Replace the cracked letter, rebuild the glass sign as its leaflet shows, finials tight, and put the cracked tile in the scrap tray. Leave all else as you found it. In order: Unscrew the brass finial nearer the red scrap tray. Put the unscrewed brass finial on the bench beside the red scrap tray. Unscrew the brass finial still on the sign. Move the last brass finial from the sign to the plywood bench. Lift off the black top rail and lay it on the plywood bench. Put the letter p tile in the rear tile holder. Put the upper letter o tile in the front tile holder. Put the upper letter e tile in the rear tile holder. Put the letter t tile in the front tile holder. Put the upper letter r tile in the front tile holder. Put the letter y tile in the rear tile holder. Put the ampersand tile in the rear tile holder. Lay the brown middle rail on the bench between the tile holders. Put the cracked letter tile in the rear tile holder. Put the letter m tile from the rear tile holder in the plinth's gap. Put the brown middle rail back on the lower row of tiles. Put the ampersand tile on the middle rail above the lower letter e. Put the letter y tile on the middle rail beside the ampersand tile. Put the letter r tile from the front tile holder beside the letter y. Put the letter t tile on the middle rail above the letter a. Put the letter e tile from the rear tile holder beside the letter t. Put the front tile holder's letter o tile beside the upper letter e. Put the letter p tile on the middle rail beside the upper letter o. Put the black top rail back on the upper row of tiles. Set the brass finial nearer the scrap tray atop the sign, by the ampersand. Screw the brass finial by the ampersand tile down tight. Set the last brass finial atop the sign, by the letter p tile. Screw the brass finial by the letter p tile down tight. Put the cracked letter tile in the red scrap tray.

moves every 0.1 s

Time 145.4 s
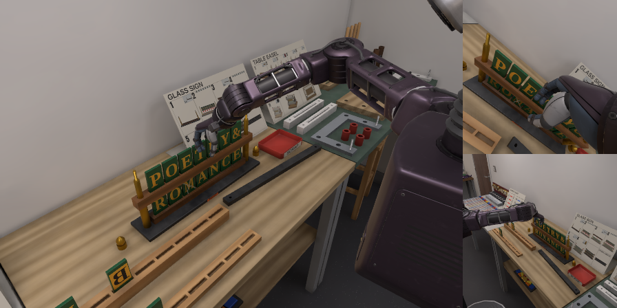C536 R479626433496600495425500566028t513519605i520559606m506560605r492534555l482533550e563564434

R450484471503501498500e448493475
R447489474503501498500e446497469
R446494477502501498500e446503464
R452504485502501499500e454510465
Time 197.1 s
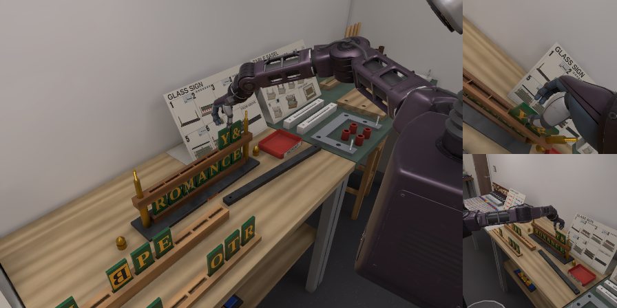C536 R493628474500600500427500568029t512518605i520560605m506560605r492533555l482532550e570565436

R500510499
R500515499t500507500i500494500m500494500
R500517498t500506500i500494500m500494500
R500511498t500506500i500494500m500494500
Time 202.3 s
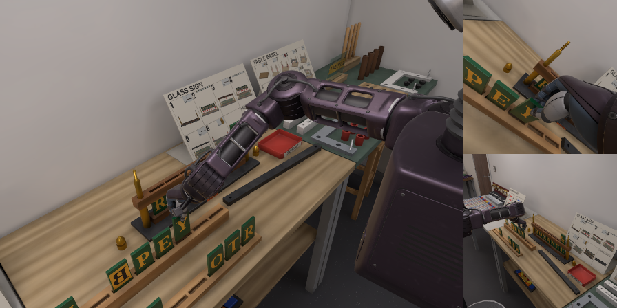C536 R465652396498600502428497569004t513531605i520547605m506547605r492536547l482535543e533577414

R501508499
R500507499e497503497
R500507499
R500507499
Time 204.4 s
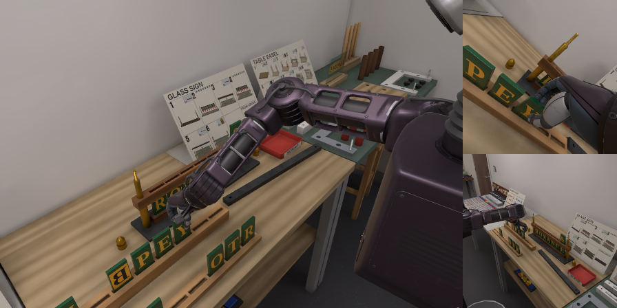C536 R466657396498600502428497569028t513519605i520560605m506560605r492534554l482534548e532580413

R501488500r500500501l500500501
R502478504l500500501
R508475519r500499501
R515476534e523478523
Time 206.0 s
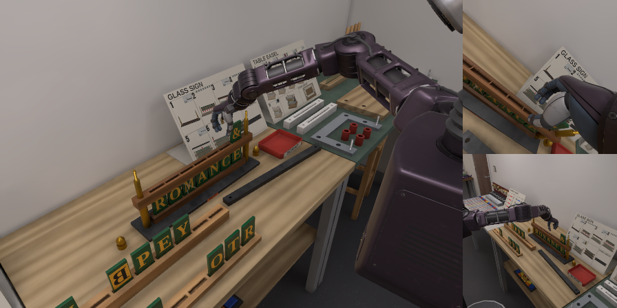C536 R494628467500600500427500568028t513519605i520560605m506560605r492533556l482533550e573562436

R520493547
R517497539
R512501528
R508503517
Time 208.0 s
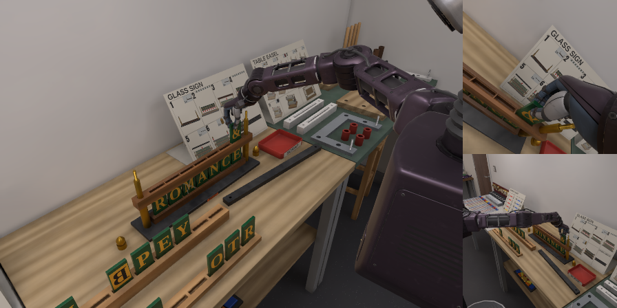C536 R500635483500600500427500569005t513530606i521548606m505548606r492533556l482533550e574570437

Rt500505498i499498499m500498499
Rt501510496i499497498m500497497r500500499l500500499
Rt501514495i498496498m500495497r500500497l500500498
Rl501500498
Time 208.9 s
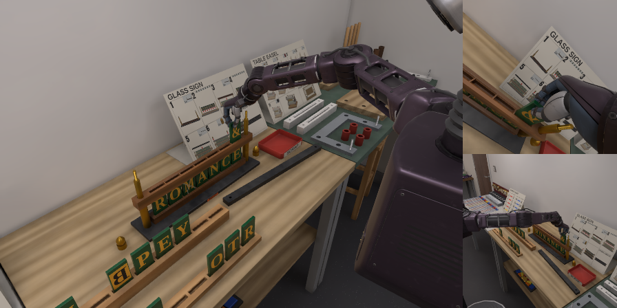C536 R500633483500600500427500569004t513532605i520548605m506548605r492533551l482533546e574569437

R502481491
R500485480
R498493465m499494497r500501498l500501499e511486500
R493500451e506489500
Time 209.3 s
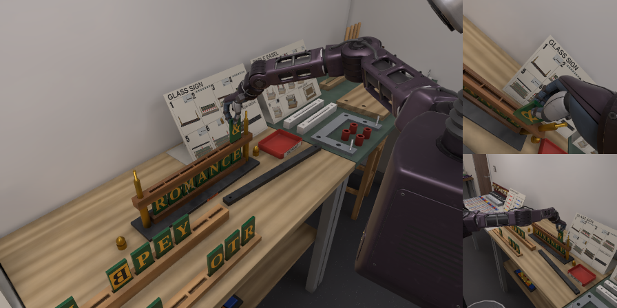C536 R500628476500600500427500569004t513532605i520548605m506548605r492534550l482533544e578564438

R488506444e499493499
R484510443e490497498
R481513443r500501499l500501499
R480516444
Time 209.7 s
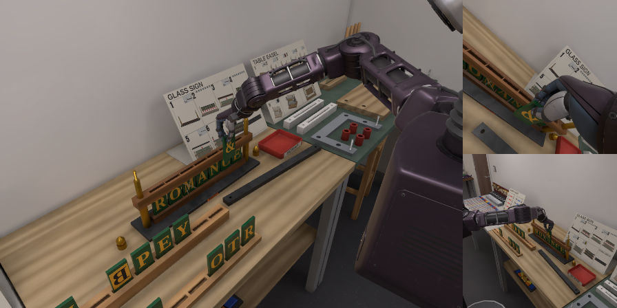C536 R494632453500600500427500569004t513532605i520548605m505548605r492534548l482534544e575563437

R479517444
R478518445500499500500e468509492
R477519446r499501499e464511489
R477520447e464513487
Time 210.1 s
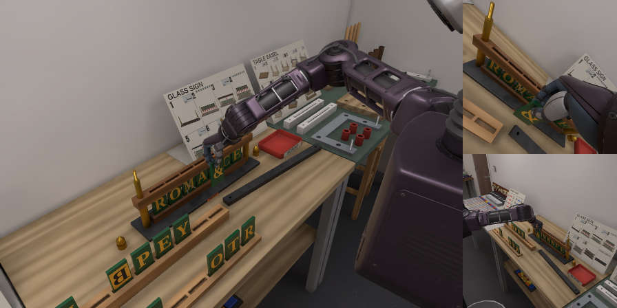C536 R485639432500600500427500568004t513532605i520548605m505548605r492535548l482535543e562567434

R477520447e462516484
R478520451e463516481
R481518457e469514482
R486515467e477512485
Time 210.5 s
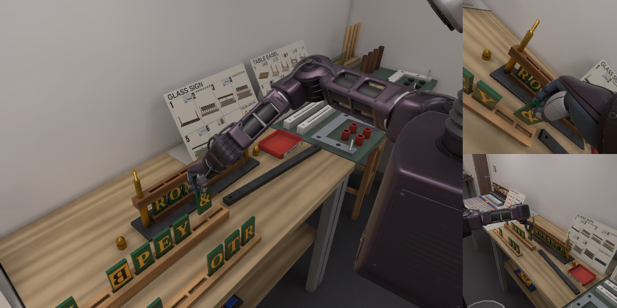C536 R477648412501600500427500568004t513532605i520548605m505548605r491536547l482535543e547573426

R491510477500500501500
R495505486
R499502493
hold
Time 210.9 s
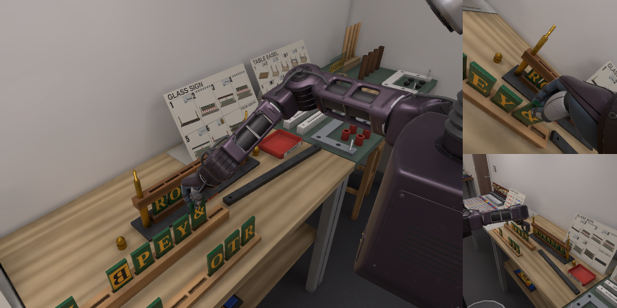C536 R474651406500600500427500568004t513532605i520548605m505548605r491536547l482535543e543576423

hold
hold
hold
R501502499502500500500
R501504499503501500500
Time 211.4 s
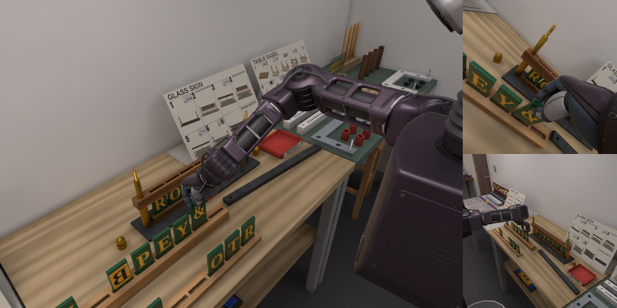C536 R474651406500600501427499568004t513532605i520548605m505548605r491536547l482535543e542576423

R501504499503501501500
R501503499
R501502498501500500500
hold
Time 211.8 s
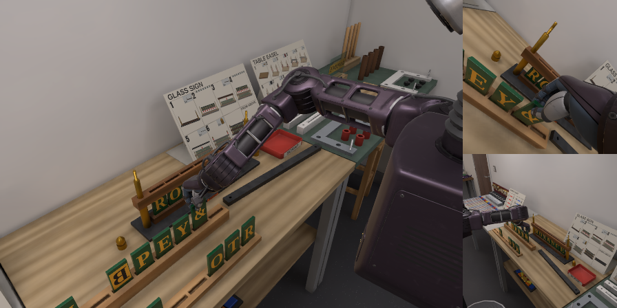C536 R474653406499600503427497569004t513532605i520548605m505548605r491536547l482535543e542578423

hold
hold
R500500499501501500500
R501501499501501501500
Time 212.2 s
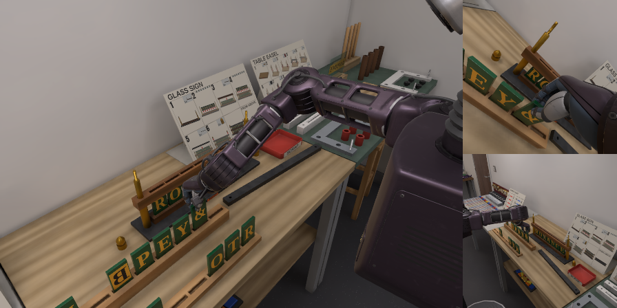C536 R474653406499600504428497569004t513532605i520548605m505548605r491536547l482535543e542578422

R501504498
R500507498
R500509498
R500509498
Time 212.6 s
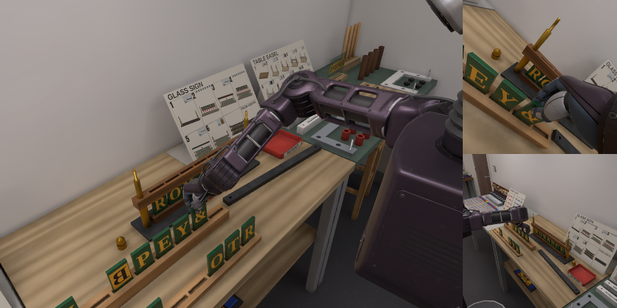C536 R474656406498600504428496569004t513532605i520548605m505548605r491536547l482535543e542580422

hold
R500501499
R501501499
hold
hold
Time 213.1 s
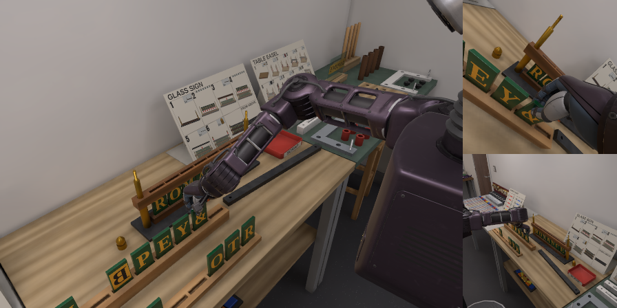C536 R474657406498600504428496569004t513532605i520548605m505548605r491536547l482535543e541581422

Rt501506498i499497499m500497499
Rt500500501i500500501m500499500
Rt500498500i500502500m500502500
Rt500496500i500504500m500505500
Rt500490499i500511499m500511500r500500501l500500501
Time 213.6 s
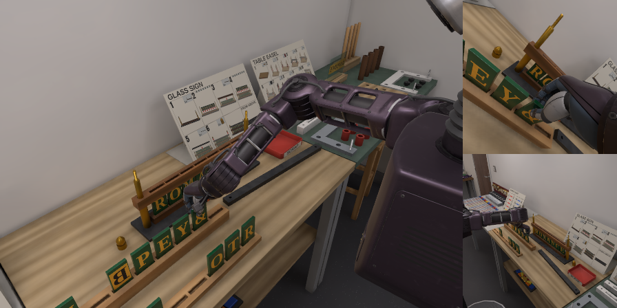C536 R475658406498600504428496569010t513529605i520551605m505551605r491536547l482535543e541581422

Rt500488499i500511500m500511500r500497503l501498503
Rt500492500i500507500m500507500r500498505l500499503
Rm500502500r500499503l501498504
Rr500500502l500499504
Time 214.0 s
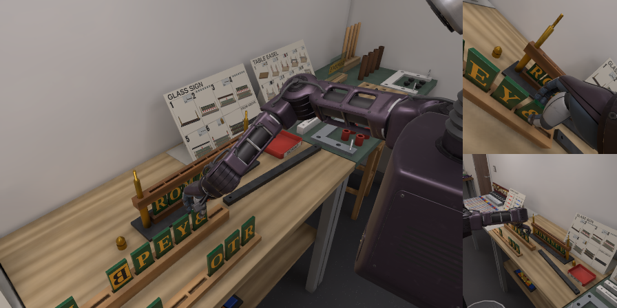C536 R475658406498600504428496569028t513519605i520559605m506560605r491534551l482533547e541581422

Rr500500502
Rl500500502
Rr500500502
R500495499r500500502
R500488499l501500501
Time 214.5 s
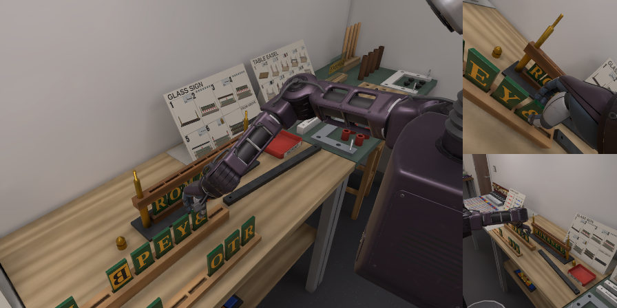C536 R475657406498600504428496569028t513519605i520559605m506560605r491534554l482533549e542581422

R500485499e499487501
R500487498r500500501e500490501
R500492498e499493500
R500496498e500499500
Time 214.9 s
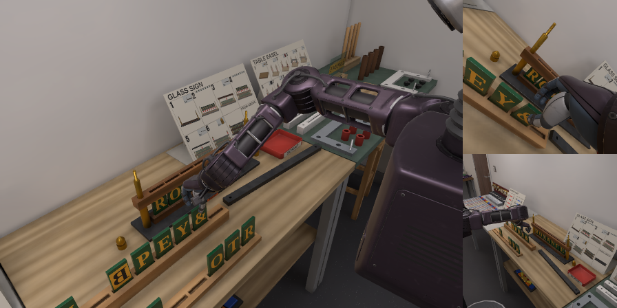C536 R475652406498600504428496569028t513519605i520559605m506560605r491534555l482533550e542577422

hold
hold
hold
hold
Rt500497500i500505501m500502500r500500501
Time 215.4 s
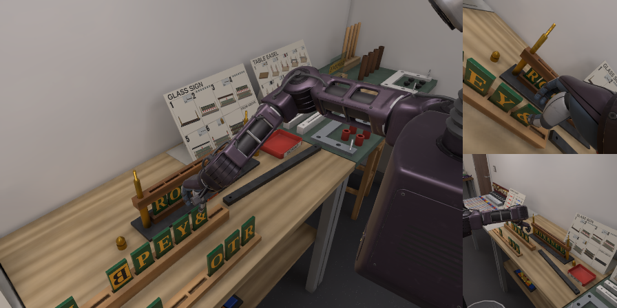C536 R474652406498600504428496569028t513519605i520559605m506560605r491534555l482533550e542577422

Rt500488501i499514502m500509501r500498510l500499504
Rt500478500i498522500m499520501r499507532l500501521
Rt500475498i497521498m498525500r496537545l497520538
Rt500481497i498516497m498521499r498558534l493548533
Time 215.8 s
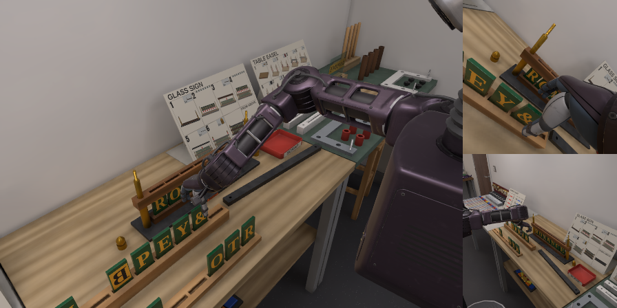C536 R474652406498600504428496569073t512496605i518583606m504582606r489551597l481540581e542577422

Ri499509498r499545515l494550516
Rr501525500l496537498
Rr501509499l500516495
hold
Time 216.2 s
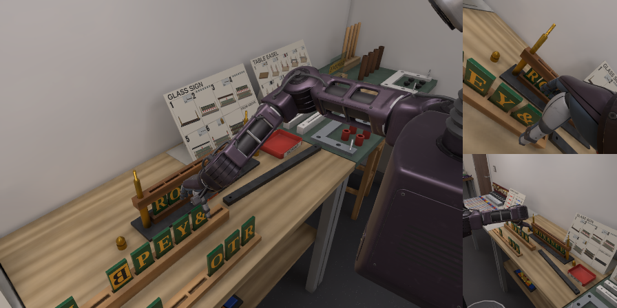C536 R474652406498600504428496569081t512490603i518589604m503589605r490589602l476586587e542577422

R501499499t500505501i500496501m500497500r500497500l501498501
R500494507t500517502i500485501m500488500r500488500l500490505
R500487517499499501500t500517501l500490505
R499482531497498502500t500514501i500489500m500489500r500489500l500489503
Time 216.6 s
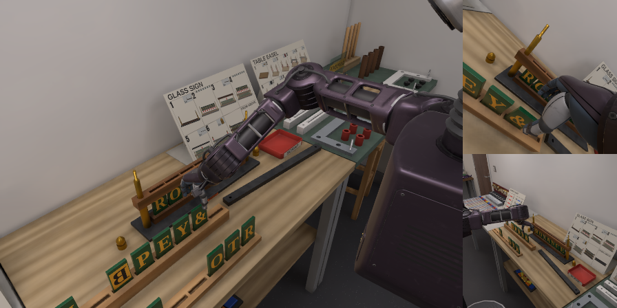C536 R474649411498600503427496569059t512505605i518575605m504579605r490579602l477576591e544576424

R500482542495497503500t500511500i500489500m500488500r500489500l500490501e525486517
R499484551494496504500t500507500i500495500m500488500r500489500l500495500e527488517
R499488553493496505500i500496500m500495500r500496500l500497500e527494515
R499492554492496505500t500501500r500496500e522498511
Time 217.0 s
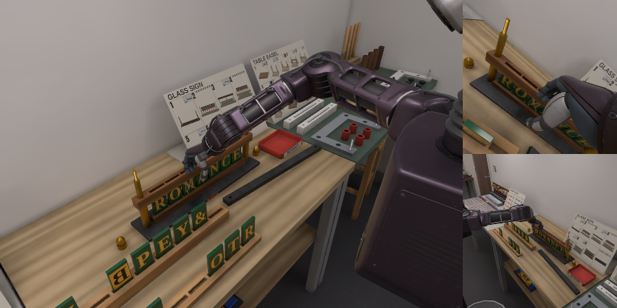C536 R474643432492599493424499565043t512513605i518568605m504568606r490568602l477569592e554572431

R499496553492496505500t500505500i500497500m500500499
R499499547494496504500t500500499i500499500m500499500
R499503539496497503500t500505499i500497499m500497499
R499506527498498502500t500498500i500499500m500498500
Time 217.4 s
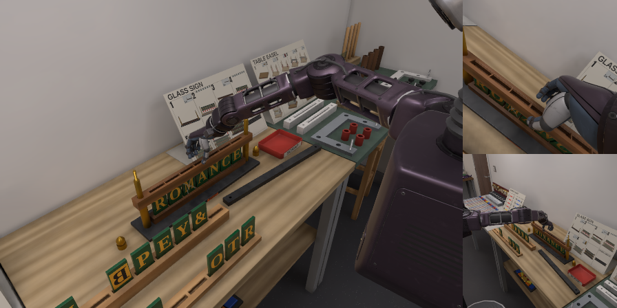C536 R473644450488598484421500561038t513516604i517565605m504567605r490566603l477568592e558573432

R500507516
R500506507
hold
hold
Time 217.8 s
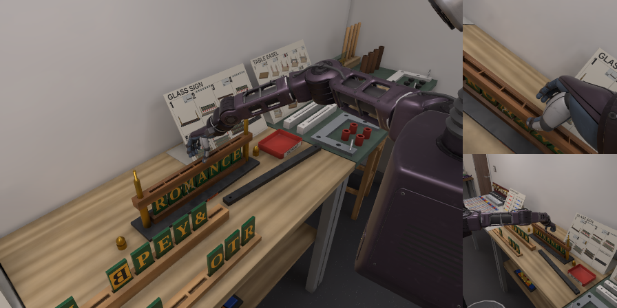C536 R473646453488598484421500561040t512513605i517565605m504566605r490566603l477568592e557577432

R501499498
hold
hold
R500505498
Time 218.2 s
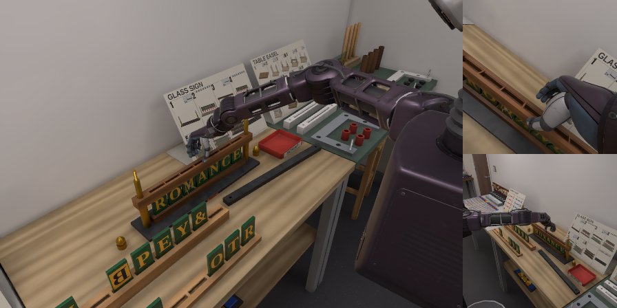C536 R473646453488598484421500561040t512513605i517565605m504566605r490566603l477568592e557577432

R500511498
R500519498
R500522498
R500516498
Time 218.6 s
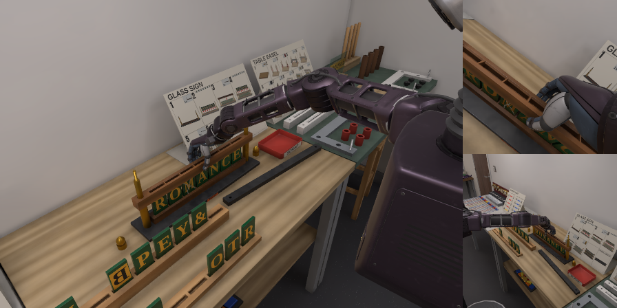C536 R473654453488598484421500561040t512513605i517565605m504566605r490566603l477568592e556581431

hold
R500499499500500501500
hold
hold
